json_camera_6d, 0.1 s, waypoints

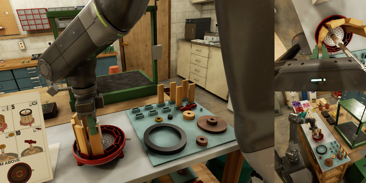R -139 119 522, 7 91 40, -17 -39 91, 11. Base. Camera 471, -7 -91 -41
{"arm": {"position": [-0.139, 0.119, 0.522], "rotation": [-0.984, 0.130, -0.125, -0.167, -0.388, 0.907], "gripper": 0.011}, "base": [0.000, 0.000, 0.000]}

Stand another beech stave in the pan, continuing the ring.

{"arm": {"position": [-0.139, 0.120, 0.522], "rotation": [-0.983, 0.131, -0.125, -0.167, -0.389, 0.906], "gripper": 0.026}, "base": [0.000, 0.000, 0.000]}
